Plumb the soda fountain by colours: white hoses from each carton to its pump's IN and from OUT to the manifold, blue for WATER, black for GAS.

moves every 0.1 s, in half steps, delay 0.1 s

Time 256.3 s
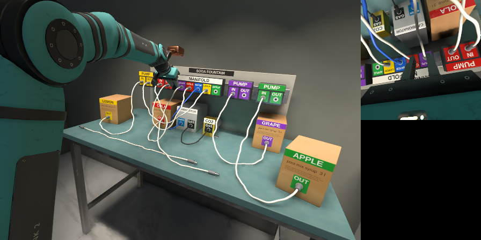C518 R494534496541563566415500553026

R508536343500538500500
R532552347498548500500
R551566355498556500500
R564576361498560502500
R571582367498562500500
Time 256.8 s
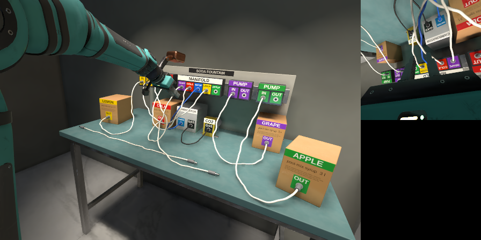C518 R500545465560563550437499577026

R577582368498562500500
R577582370498562500500
R577582368498564500500
R577582368498564500500
R577582370498564500500
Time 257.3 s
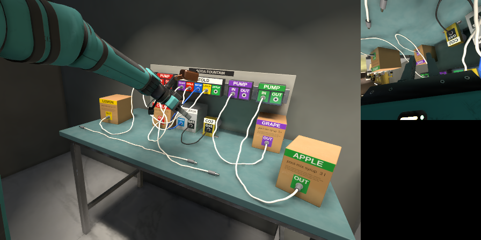C518 R514560441574563523471499596026

R578584372498562500500
R578586374498562500500
R573586381498560500500
R564582394498558500500
R550576418498550500500
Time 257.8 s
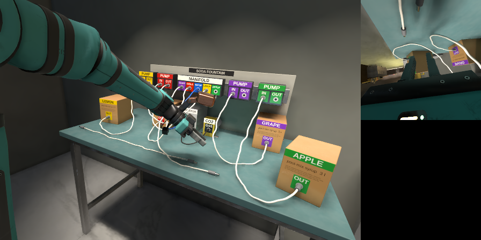C518 R531580413576563486519499598026

R534566445498538500500
R520548471498524500500
R508526487
R501508494500506500500
hold
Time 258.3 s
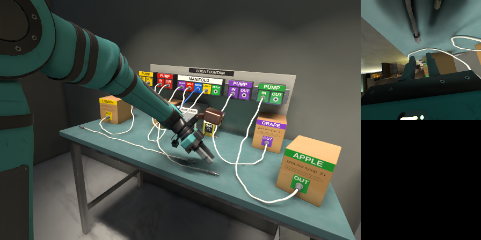C518 R536590406573563473535500594026

hold
R500498500
hold
hold
R500500500
R500500502
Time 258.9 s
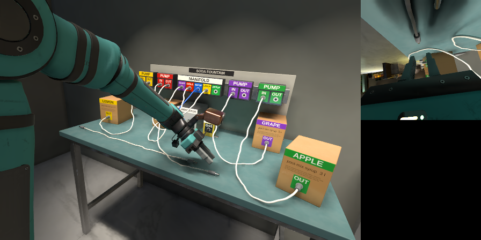C518 R536590406573563472536499593026

hold
hold
hold
R500512498500504500500
R505526497500510500500
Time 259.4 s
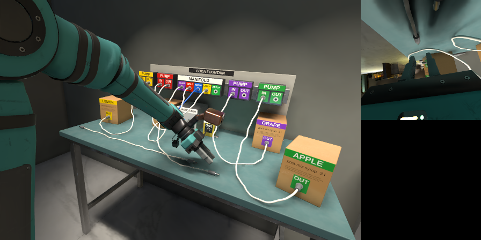C518 R536590406572563472537499593026

R507546495498514500500
R507554495498514500500
R503552494500510500500
R501544496500506500500
R498526498
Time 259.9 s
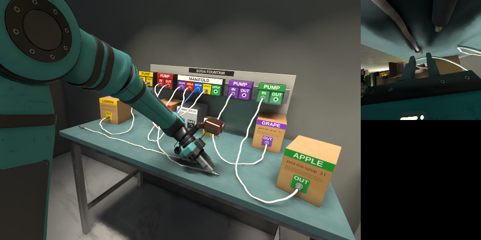C518 R537600406570563466544500590026

R498512498
hold
hold
hold
R500498500500500500474
hold
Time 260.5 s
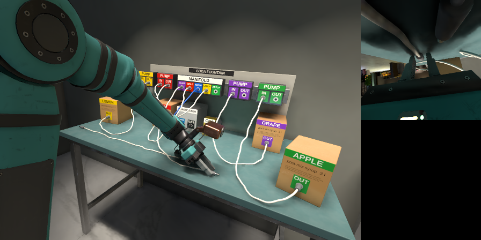C518 R537603405570563465544500590022

hold
R498498498
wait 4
R500486500
R500466500
R503434507500490500500
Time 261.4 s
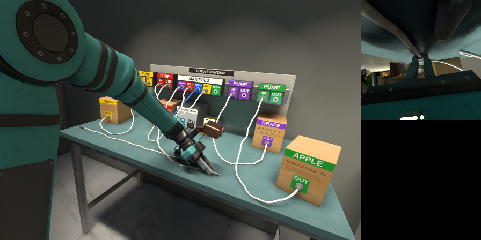C518 R537602405570563465544500590013

R509404520500476500500
R518384536502458500500
R526378549502444500500
R532382561502432498500
R536388568500426498500
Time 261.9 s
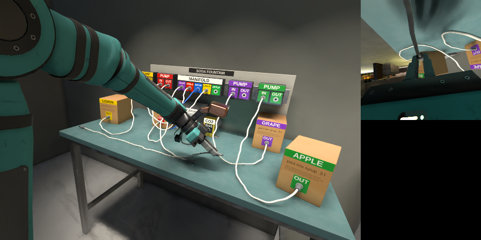C518 R541580413576563486517501599013

R539394574502424498500
R544398579502424498500
R549400586502426498500
R554400593502426498500
R555404598502430498500
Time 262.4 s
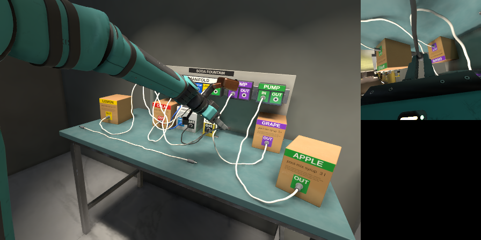C518 R551559430572564527464501593013

R555410598504434499500
R556416596504438499500
R558422596504442499500
R561426599502444498500
R565434601502446498500
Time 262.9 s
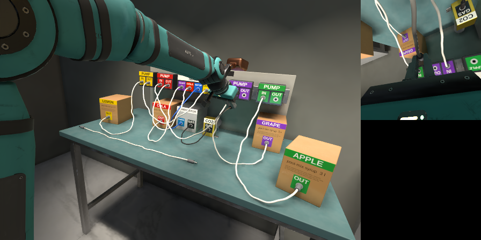C518 R563542450554563556428501569013

R571446602502450500500
R569462592504460501500
R560484572504474501500
R542496546
R522500522
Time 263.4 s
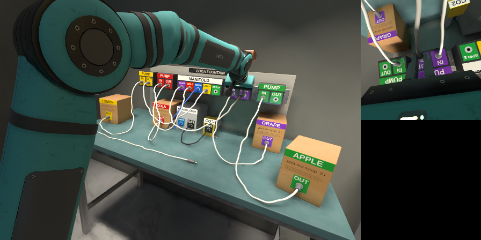C518 R576536468537563568412500548013

hold
hold
hold
hold
hold
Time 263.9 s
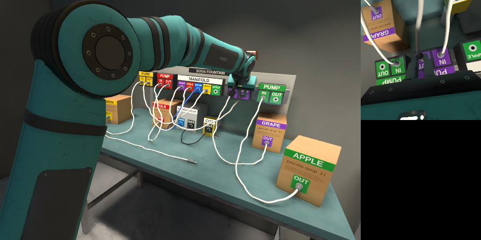C518 R578536469537563569412500548013

R496498499
R494496499
hold
hold
hold
hold
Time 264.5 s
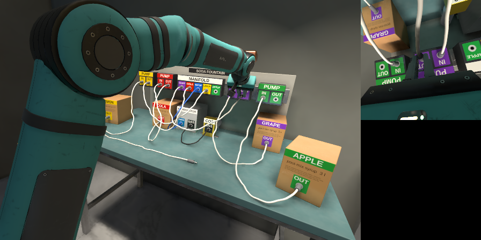C518 R577536469537563569412500548013

R508500514
R515504529
R518506534
R513504529
R509496520502500498500
R507494518503500496500
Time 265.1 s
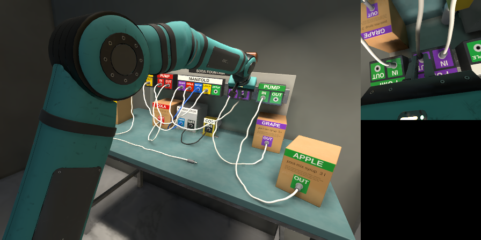C518 R580537474537563568412500548013

R511498520505500497500
R513498527505500495500
R515500531501500484500
R515500531493500470500
R515500531489500459500
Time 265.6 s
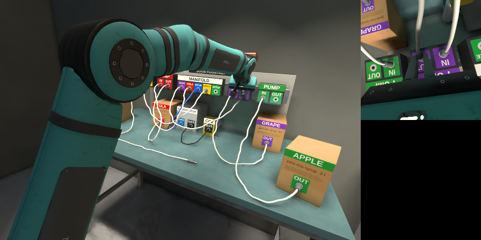C518 R582537477538562569412502548013

R513500531487500459500
R511500526494500468500
R510500524
hold
hold
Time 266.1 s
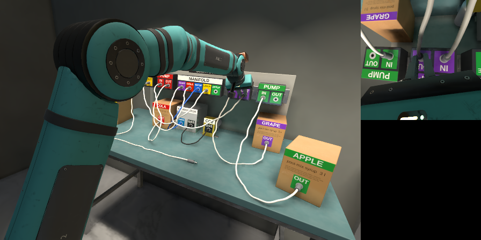C518 R582537478552559562415525547013

hold
R514500523513498508500
R514500525521498520500
R514500525527498531500
R512500523527498531500
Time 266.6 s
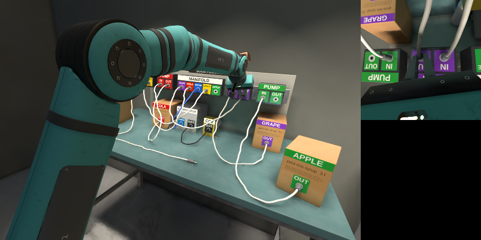C518 R582537478547561564413516547013

R509498516518500524500
R503498507508500514500
R498496498501500506500
R493496493497500504500
R495496495
